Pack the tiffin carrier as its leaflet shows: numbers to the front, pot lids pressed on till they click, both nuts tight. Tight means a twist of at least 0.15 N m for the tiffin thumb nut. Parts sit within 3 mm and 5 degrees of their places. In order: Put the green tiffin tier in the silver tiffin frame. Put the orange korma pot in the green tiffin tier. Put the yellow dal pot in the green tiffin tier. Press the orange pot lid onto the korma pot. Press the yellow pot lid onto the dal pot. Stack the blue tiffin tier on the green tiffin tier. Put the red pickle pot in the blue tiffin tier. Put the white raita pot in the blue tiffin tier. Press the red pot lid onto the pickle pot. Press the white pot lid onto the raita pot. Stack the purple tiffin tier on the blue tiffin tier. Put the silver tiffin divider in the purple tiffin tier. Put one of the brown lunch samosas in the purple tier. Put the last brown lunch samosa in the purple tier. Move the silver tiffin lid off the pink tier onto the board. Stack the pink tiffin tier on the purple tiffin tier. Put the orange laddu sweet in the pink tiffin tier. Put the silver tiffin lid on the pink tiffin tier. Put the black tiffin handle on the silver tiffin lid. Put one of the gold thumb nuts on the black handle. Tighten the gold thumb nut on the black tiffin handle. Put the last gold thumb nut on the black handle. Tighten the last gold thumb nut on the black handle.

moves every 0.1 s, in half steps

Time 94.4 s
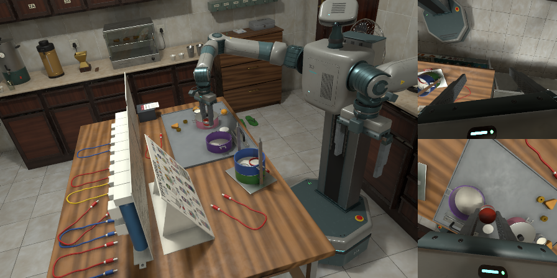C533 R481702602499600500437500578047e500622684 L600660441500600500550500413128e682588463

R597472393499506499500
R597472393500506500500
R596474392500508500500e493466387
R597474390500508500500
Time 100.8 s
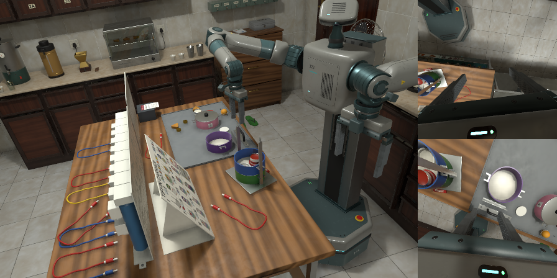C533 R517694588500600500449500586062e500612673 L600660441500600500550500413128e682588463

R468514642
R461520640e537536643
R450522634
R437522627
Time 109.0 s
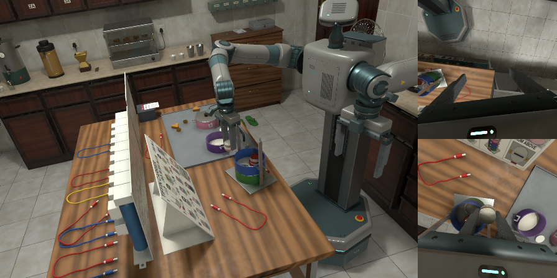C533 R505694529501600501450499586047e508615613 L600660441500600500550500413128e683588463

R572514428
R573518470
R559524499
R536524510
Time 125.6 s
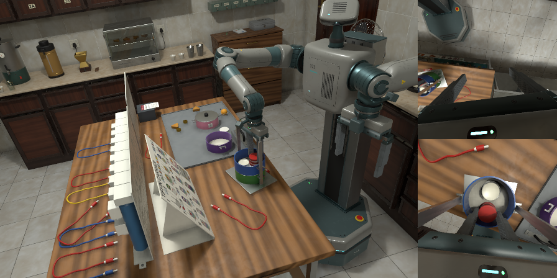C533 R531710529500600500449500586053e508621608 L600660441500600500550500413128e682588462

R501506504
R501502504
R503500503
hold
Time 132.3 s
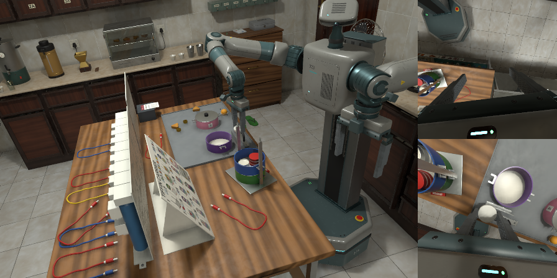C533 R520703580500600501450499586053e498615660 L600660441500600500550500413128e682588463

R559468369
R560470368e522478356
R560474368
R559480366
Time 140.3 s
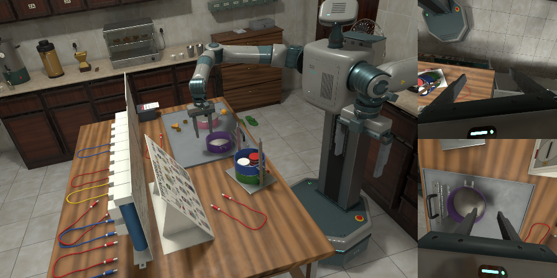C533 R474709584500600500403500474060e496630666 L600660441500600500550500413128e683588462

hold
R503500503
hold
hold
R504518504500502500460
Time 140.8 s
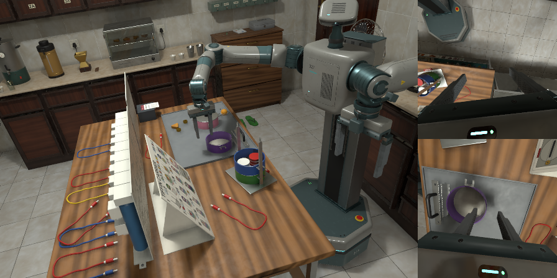C533 R474710585500600500404500473060e496631666 L600660441500600500550500413128e683588463

R507538504500504500500
R508558506
R505564506
R505558506
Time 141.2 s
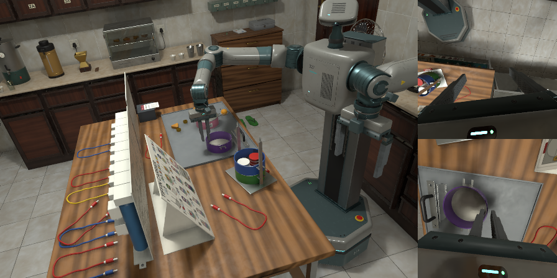C533 R475717585500600501403500475020e495635666 L600660441500600500550500413128e683588462

R503546506
R501528504
hold
hold
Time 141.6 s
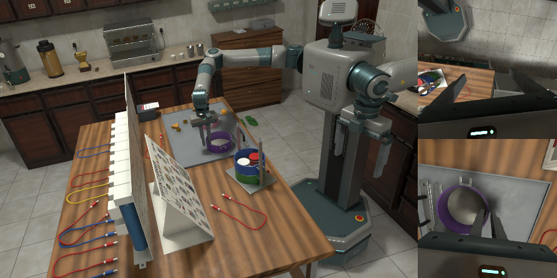C533 R475723585500600501403500475020e495638666 L600660441500600500550500413128e683588463

hold
hold
R501498501499500499480
hold
hold
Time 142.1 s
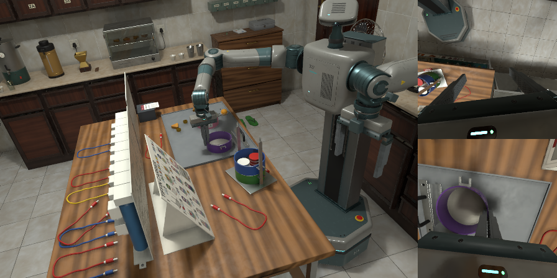C533 R475724585500600500403500475004e495638666 L600660441500600500550500413128e683588462

hold
R501488501
R501468501
R503436500e503462500
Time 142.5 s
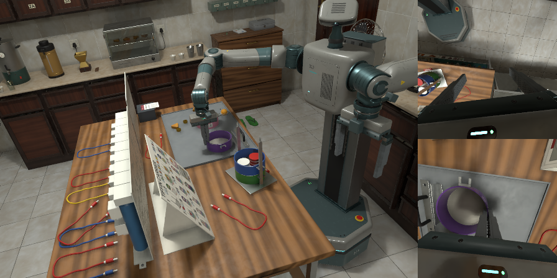C533 R475721585500600500403500475004e495638667 L600660441500600500550500413128e683588462

R508406500
R524388494
R549384485500496500500
R569386477
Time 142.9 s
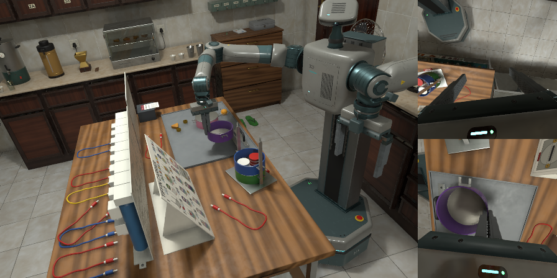C533 R479705584500600499403500474004e496629667 L600660441500600500550500413128e683588463

R582390470500492500500
R587392468501492499500
R590392468501492499500
R584392461501492499500e513434455
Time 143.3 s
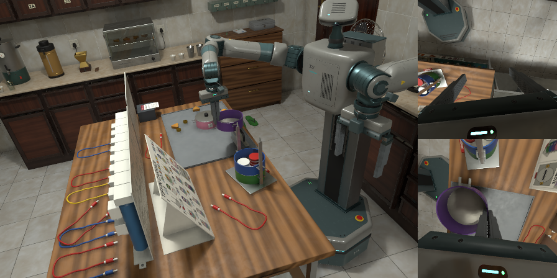C533 R493688578500600500405500470004e497619664 L600660441500600500550500413128e683588462

R568392447501492499500
R549392432501492499500
R534392419499492499500
R524392412499490499500
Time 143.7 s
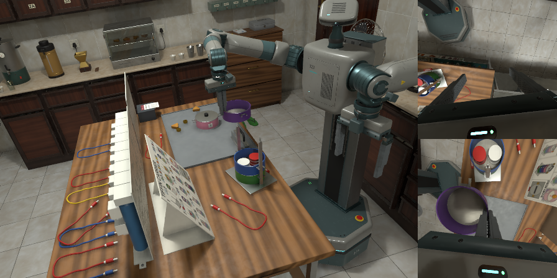C533 R501671567500600500406500466004e500609654 L600660441500600500550500413128e683588462

R520392410500490500500
R519400406500490500500
R521412399499490501500
R524434388499488501500e543466378
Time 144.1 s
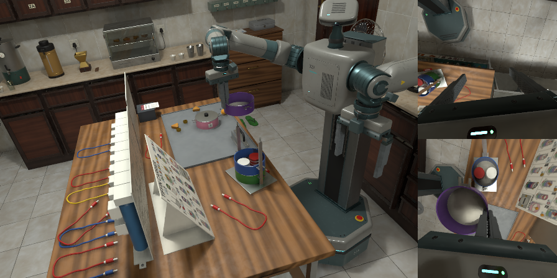C533 R504655551501600500408501460004e505601638 L600660441500600500550500413128e683588463

R524460376499486501500
R523480369499486501500
R525494365500486500500
R524510374499486501500
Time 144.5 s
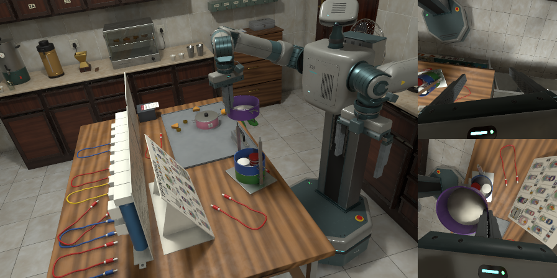C533 R507652530501600501412501453004e512599616 L600660441500600500550500413128e683588463

R522534389499488501500
R517562419
R509586454
R503590483
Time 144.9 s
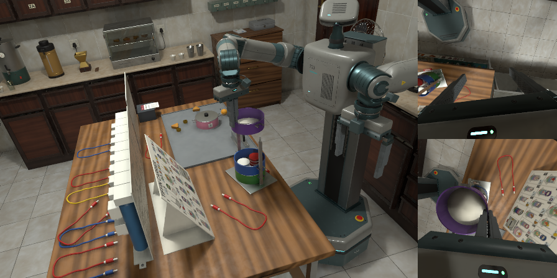C533 R510662516500600501414500450004e518604601 L600660441500600500550500413128e682588463

R501576499499498499500
R501550501
R503526503
hold
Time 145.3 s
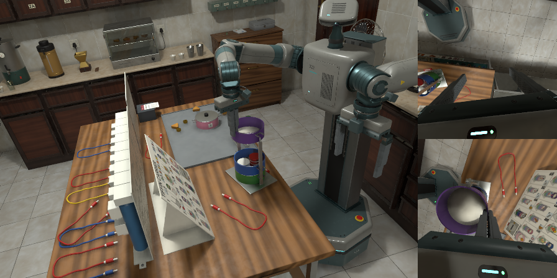C533 R510670516500600500414500449004e516610601 L600660441500600500550500413128e683588463

hold
hold
hold
R501508504500502500500
R503520506
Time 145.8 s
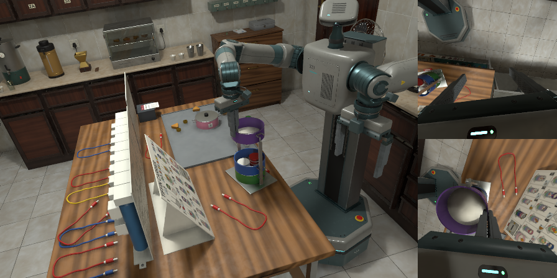C533 R510671516500600500414500449004e515610601 L600660441500600500550500413128e683588463

R503532506
R503536506
R501540504
R501546504
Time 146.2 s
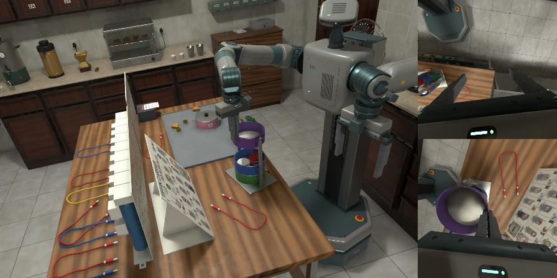C533 R510676516500600500413500450004e514613602 L600660441500600500550500413128e683588463

R501566504
R501584504e490544495
R501590504
R503586503
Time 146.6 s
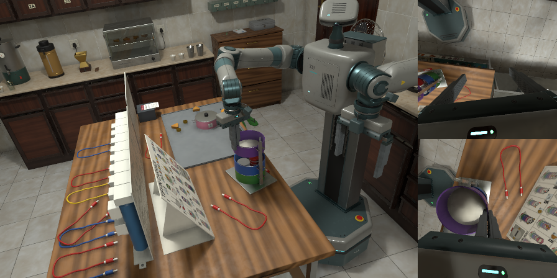C533 R510687516500600500413500450004e512619602 L600660441500600500550500413128e683588463

R503566503
R503548503
hold
R501510504
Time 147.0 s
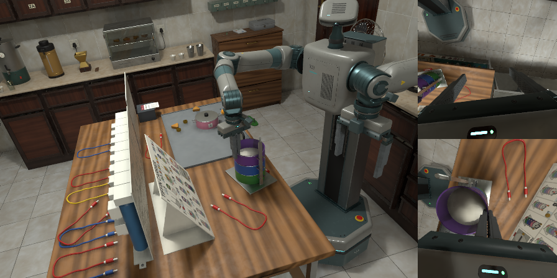C533 R510698516500600500413500450004e511624602 L600660441500600500550500413128e683588463

hold
hold
R501502504500500500514
hold
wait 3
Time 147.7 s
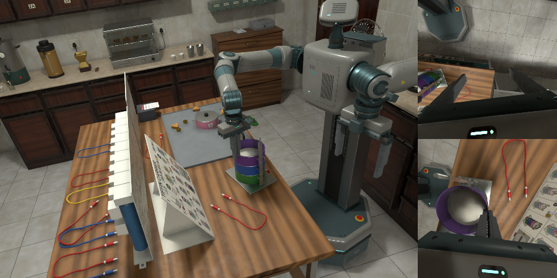C533 R510698516500600500413500450004e511624602 L600660441500600500550500413128e682588463

hold
R501482501
R501456501
R497426514500502500500
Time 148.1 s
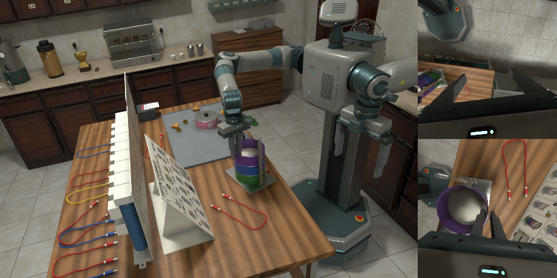C533 R510697516500600500413500450018e511623602 L600660441500600500550500413128e683588463

R492406535500504500500
R481410567500506500500
R471436598499508499500
R463464622499512499500
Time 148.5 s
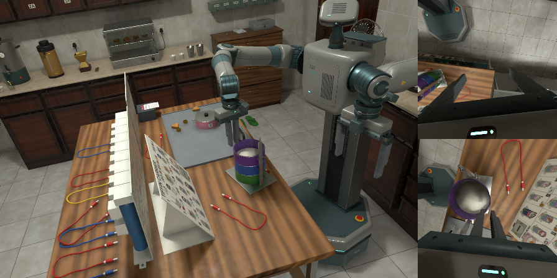C533 R508684524500600500412500452018e509616610 L600660441500600500550500413128e683588463

R460484636500512500500
R458498640500514500500e459494626
R460510639501512499500e466498628
R461526637501512499500
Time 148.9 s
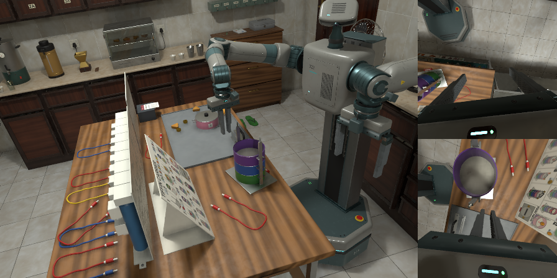C533 R501682545500600499409499459018e501614631 L600660441500600500550500413128e683588463

R461540634501512499500
R466552630501512499500
R471560628501512499500
R493566624501512499500
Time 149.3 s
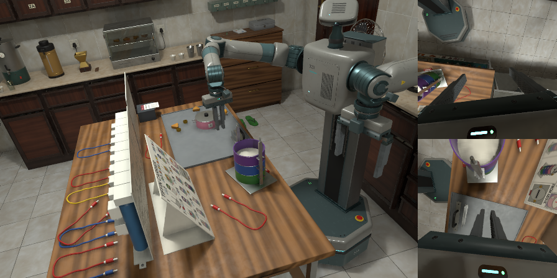C533 R495689564500600499407500464018e498618652 L600660441500600500550500413128e683588463

R520570618500512500500
R550570609500510500500e499532596
R573566599500508500500e504524584
R585564588501508499500
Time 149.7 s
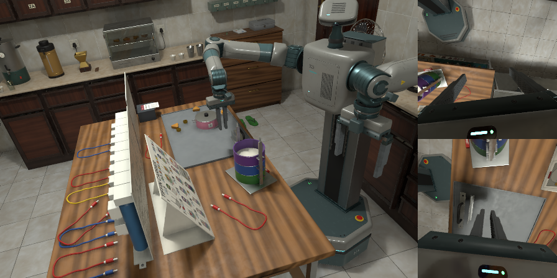C533 R500701584499600499405499470018e497623669 L600660441500600500550500413128e683588462

R585564577501508499500
R571558562
R548550543
R529536525
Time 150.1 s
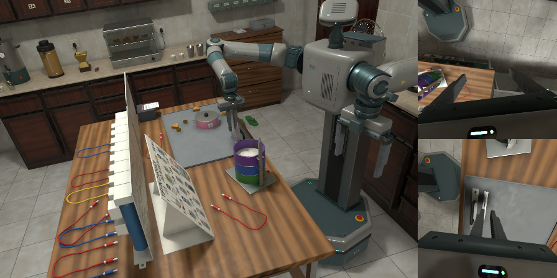C533 R511711594499600500404499474018e498627677 L600660441500600500550500413128e682588462

R515522513
hold
hold
hold
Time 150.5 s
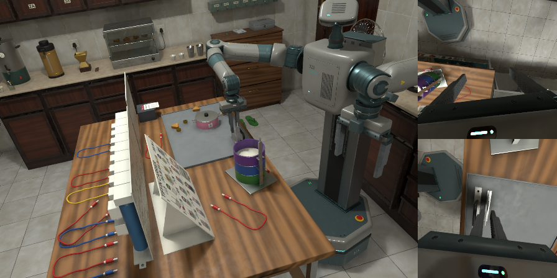C533 R513714596500600500404500474018e497629677 L600660441500600500550500413128e682588463

hold
R500516503
R500536503
R501556501
R501562501
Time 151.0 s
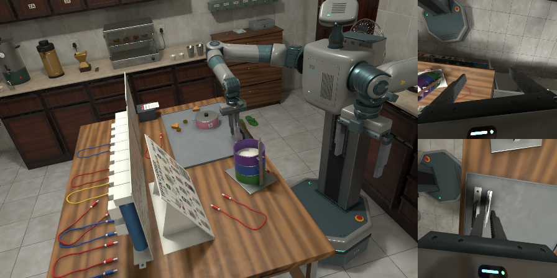C533 R513718596500600500404500474018e497632677 L600660441500600500550500413128e682588463

R501556501
R500544503e496522496
R501526501
hold
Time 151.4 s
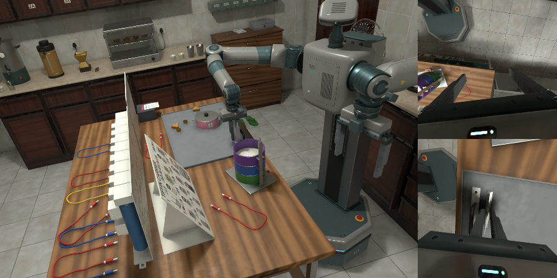C533 R513726596500600500404500474018e496636676 L600660441500600500550500413128e683588462

R501504501
hold
hold
hold
R501498504500500500483
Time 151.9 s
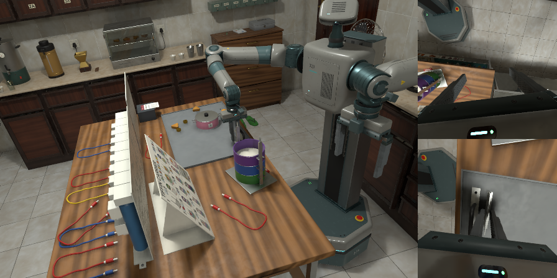C533 R513727595500600500404500474018e496636675 L600660441500600500550500413128e683588462

hold
hold
R501500501
R501488499
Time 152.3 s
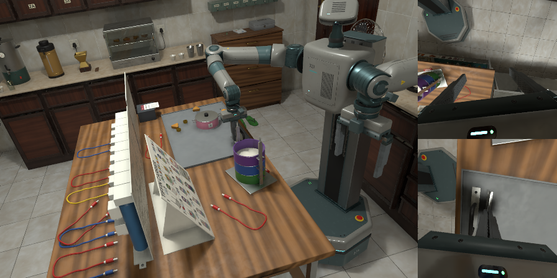C533 R513727596500600500404500474002e496636676 L600660441500600500550500413128e683588462

R503466492500498500500
R505438476
R507412458500496500500
R511394441500494500500e499440449
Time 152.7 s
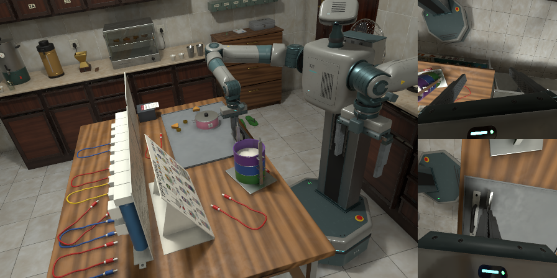C533 R514717591500600500404500472002e496632673 L600660441500600500550500413128e683588462

R512382431500492500500e502430435
R513378425500492500500e505426429
R514374424500492500500e508428430
R516374423500492500500e511432427
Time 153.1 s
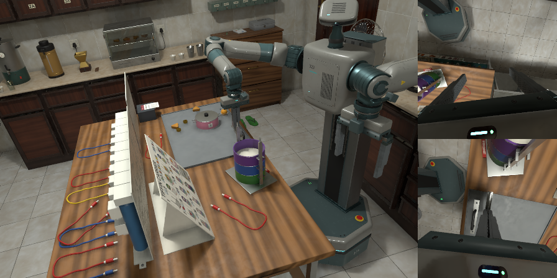C533 R516698579500600500405500468002e497621663 L600660441500600500550500413128e682588462

R516374423500492500500e515432426
R516374423499492499500e520432424
R516374423499492499500e524432426
R514374424499490501500
